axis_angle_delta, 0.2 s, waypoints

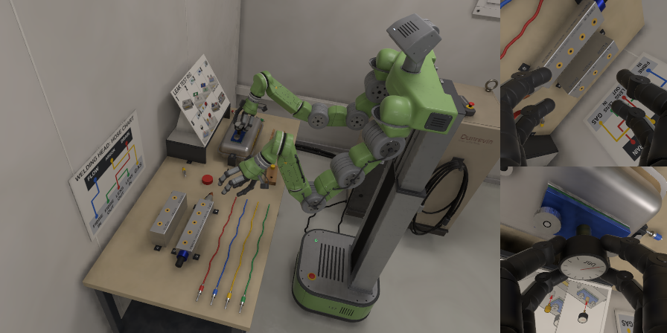R 658 -126 157, 34 19 -92, -51 86 -1, 32, tips 18 -24 145, 18 24 145, -18 24 145, -18 -24 145. L 559 395 252, 60 24 -76, 51 62 60, 64, tips 18 40 147, 18 -40 147, -18 -39 146, -18 39 146. Base. Camera 345 1250 1136, 13 -74 -66, -97 -23 7

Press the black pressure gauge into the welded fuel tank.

right position: -0.1 0.1 -1.6; rotation: 0.01 1.00 0.04 1.0; gripper: 1.7; thumb: 0.0 2.8 -1.2; index: 0.1 -3.9 -2.0; middle: 0.0 -3.8 -1.8; ring: 0.0 3.8 -1.9
left position: 0.2 0.0 -0.1; rotation: 0.30 0.94 -0.14 0.1; gripper: 6.4; thumb: 0.0 0.0 0.0; index: 0.0 0.0 0.0; middle: 0.0 0.0 0.0; ring: 0.0 0.0 0.0
base: 0.0 0.0 0.0
